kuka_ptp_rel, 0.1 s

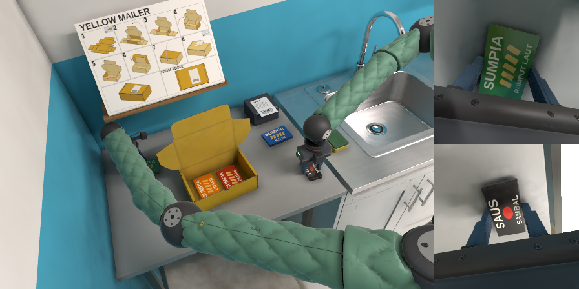R joints 91 27 -109 120 81 -74 112, 580 27 17, 0 0 -100, -29 -96 0, 49. L joints 72 39 -65 41 84 -94 -114, 988 545 19, -10 -24 -97, -92 40 -1, 73. Torso joints 740. Base. Camera 70 628 956, 64 -29 -71, -52 -84 -12

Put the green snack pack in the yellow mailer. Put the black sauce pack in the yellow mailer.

R: PTP_REL {A1 0.52, A2 0.07, A3 0.47, A4 0.21, A5 0.71, A6 -0.39, A7 -0.05}
R: GRIP(39.2)
L: PTP_REL {A1 -1.62, A2 3.02, A3 1.24, A4 5.65, A5 0.50, A6 4.65, A7 1.42}
L: GRIP(65.5)
SET_base({forward 0.2, left -0.1, turn_left -0.06})
